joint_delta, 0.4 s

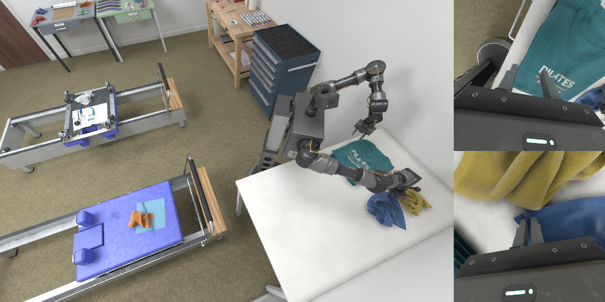R joints 88 11 -106 48 -58 0 -62, 743 -173 818, 34 7 -94, 21 -98 0, 9. L joints 122 20 -116 117 -64 21 62, 457 144 978, 0 0 -100, 83 -56 0, 47. Torso joints 673. Base. Camera -195 -909 2081, -17 52 -84, 96 27 -2

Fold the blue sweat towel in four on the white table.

R535528523565454490539494 L501500501502500500502500 B500500500
